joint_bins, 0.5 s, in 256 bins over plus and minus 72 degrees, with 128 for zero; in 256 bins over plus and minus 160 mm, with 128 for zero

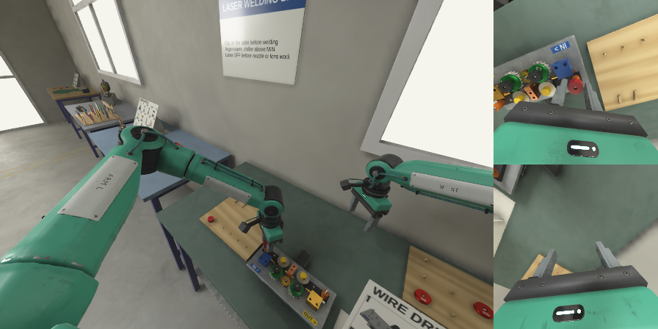R joints 103 40 -115 90 -80 74 -65, 647 -247 191, 0 -1 -100, 93 37 0, 78. L joints 97 21 -118 104 91 -64 23, 524 51 103, 0 -1 -100, 84 54 -1, 34. Torso joints 735. Base. Camera 143 23 686, 81 22 -55, 26 -96 0

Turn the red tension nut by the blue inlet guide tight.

128 128 128 128 128 128 128 181 129 127 127 128 129 129 228 79 127 128 128 128
